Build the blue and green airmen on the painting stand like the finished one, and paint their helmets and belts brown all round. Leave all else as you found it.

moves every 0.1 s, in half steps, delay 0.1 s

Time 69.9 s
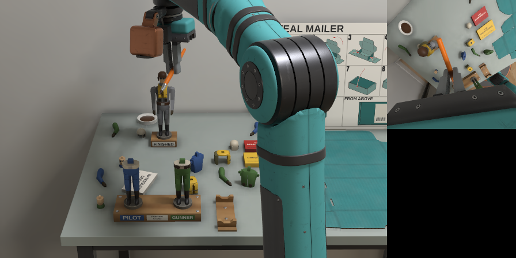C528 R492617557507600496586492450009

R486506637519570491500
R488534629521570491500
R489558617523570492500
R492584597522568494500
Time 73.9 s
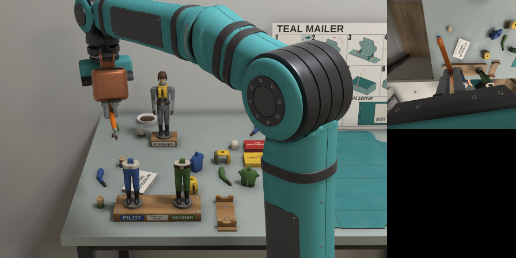C528 R457635512505599490595498530009

R491556471495478503500
R496532491
hold
hold
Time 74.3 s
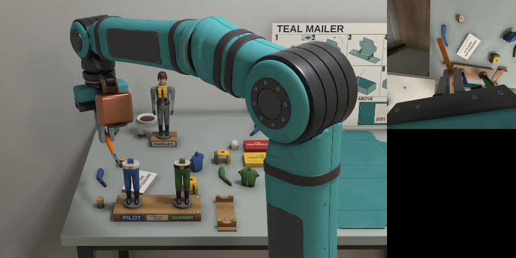C528 R456643508505599488592500540009

hold
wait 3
R511498497
R525498499499506502500
R545496508499536502500
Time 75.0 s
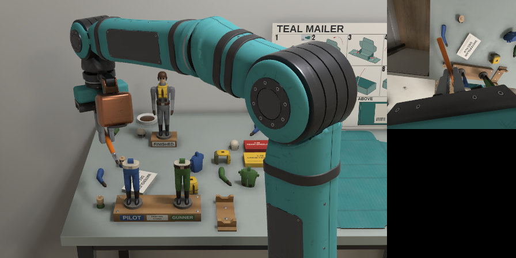C528 R457643508505599488592500539009

R564496517500572500500
R576496517501594498500
R583498508501598498500
R585498494501598498500
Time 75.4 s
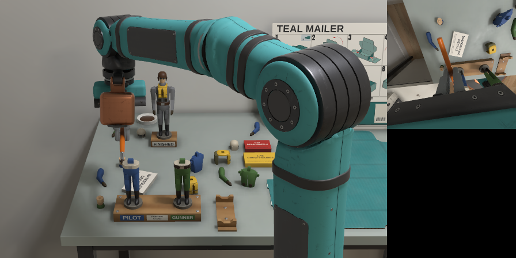C528 R468642511498599487600501494009

R582498479501598498500
R580496466503598497500
R576492456504596493500
R566488447508592488500
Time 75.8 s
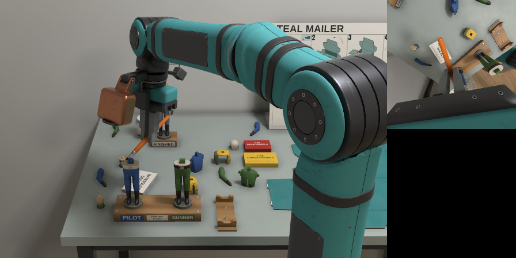C528 R482642507491599492575501434010

R556484440507588483500
R543482433508590479500
R532482428503594480500
R519492422501598490500
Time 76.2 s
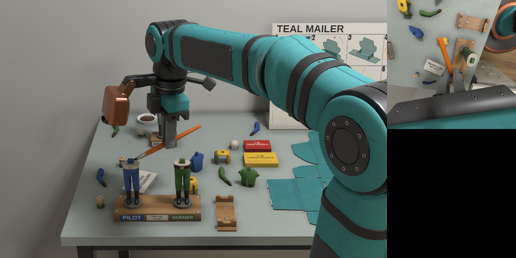C528 R492640497500600500524501403009

R509500420499598504500
R499510421504598516500
R486512422506598522500
R472512428509596519500
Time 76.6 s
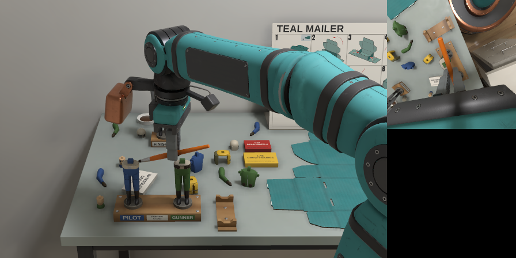C528 R494641483498600502461501408009

R463508436508592515500
R451504443504590507500
R445502450503590505500
R439500458499588502500
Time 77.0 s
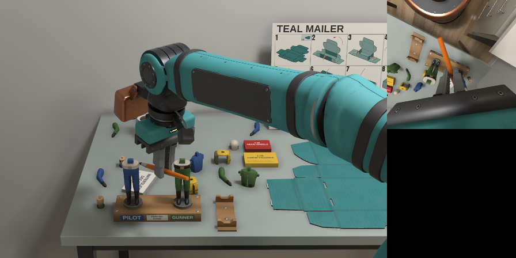C528 R486642471494599511415500448009

R434500470499590502500
R428498483498592501500
R423498494498596501500
R420498505499598502500
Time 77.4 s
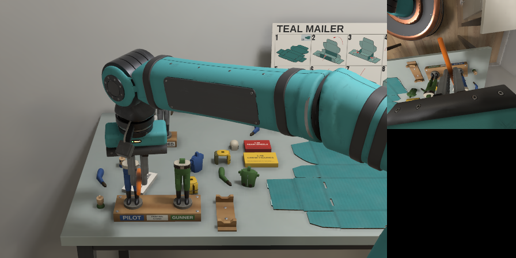C528 R474642466501599513400500505009

R421498518499598502500
R425498525499590502500
R434498530499578502500
R440498538499572502500
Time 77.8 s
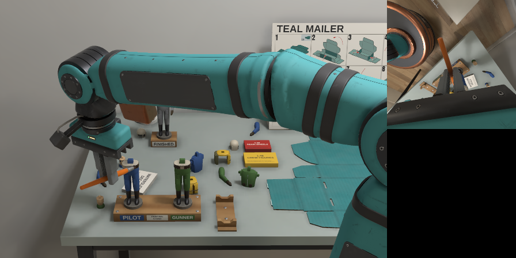C528 R459642469508599509422500563009

R446496545499574502500
R451498559500584500500
R458498571500592500500
R470498579500596500500
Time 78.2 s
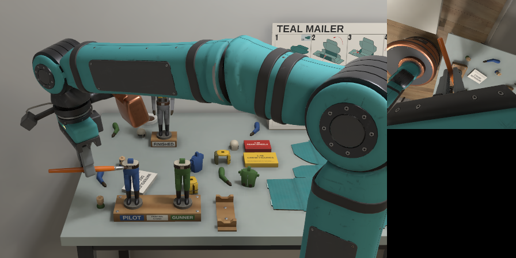C528 R449642478511599504464501593009

R488498584500598500500
R504498584502596499500
R519498584502594499500
R517498569502572499500
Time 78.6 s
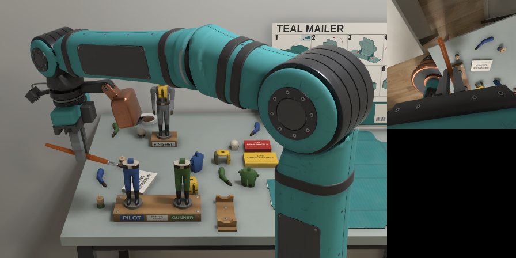C528 R446642493511599495528501596009

R505498541502538501500
R496498515
R493498502500502500500
hold
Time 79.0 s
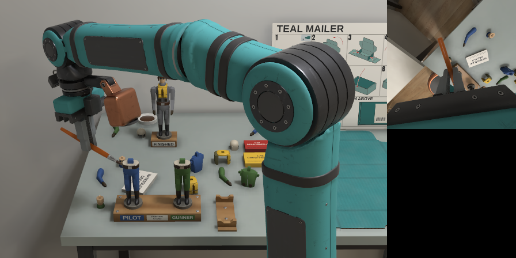C528 R447642500510599494550500586009

hold
hold
hold
R514468495502492501500
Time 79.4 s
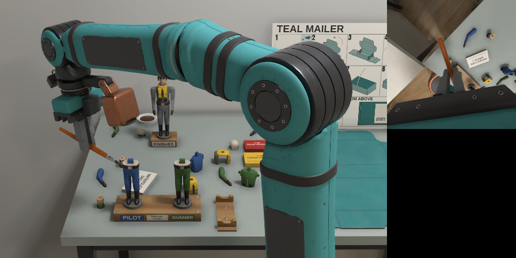C528 R447642501510599493551501586009

R529442493501480502500
R568432485503460505500
R603448480505442505500
R629466477507426506500
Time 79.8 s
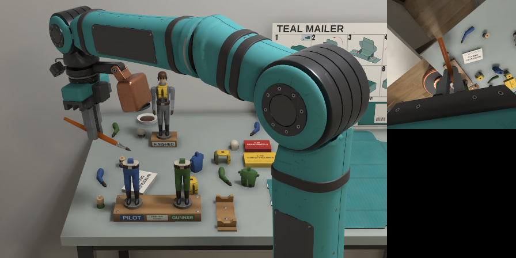C528 R457633499509600497530501596009

R630484477509420505500
R626500480510416501500
R621510481513416499500
R615518481514416495500
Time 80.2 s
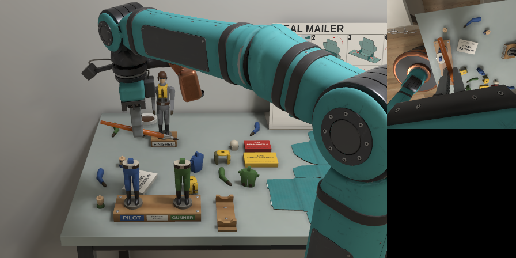C528 R481632495505600506477495597009

R613526481516416494500
R609534482517416492500
R604542483517418490500
R602554484518418486500
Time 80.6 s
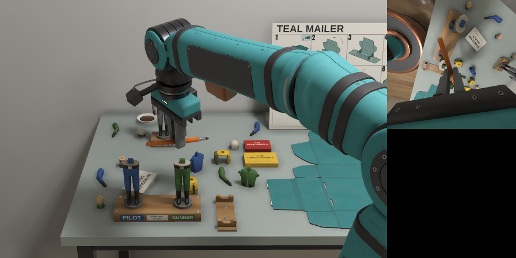C528 R501638492502598518429489570009

R597568485519418482500
R589588485520420481500
R578602488520424481500
R556610492518434480500
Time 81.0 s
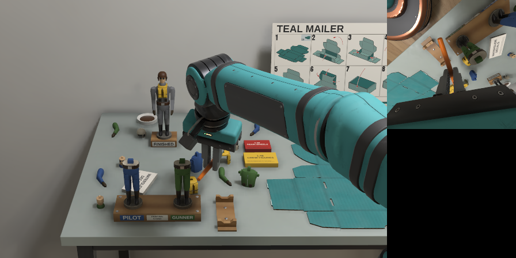C528 R517653489501595530403493524009

R535606495515448483500
R515588498509468488500
R507564498
R502542501
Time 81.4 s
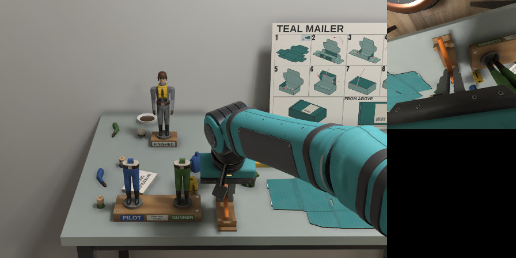C528 R522670489500593537400500499009

R500526500
R500512500
hold
hold
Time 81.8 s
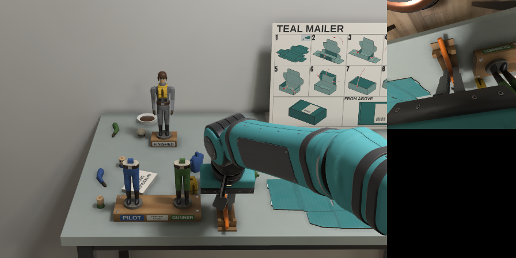C528 R522674489500593537400500500009

hold
R501500498500500500516
hold
hold
hold
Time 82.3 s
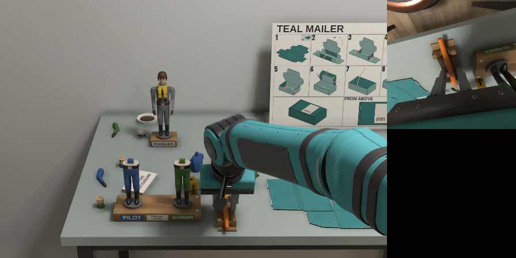C528 R522674489500593537400500500025

R502486494
R503466488500498500500
R509450496495484496500
R520448518485462488500
R528458541478444482510
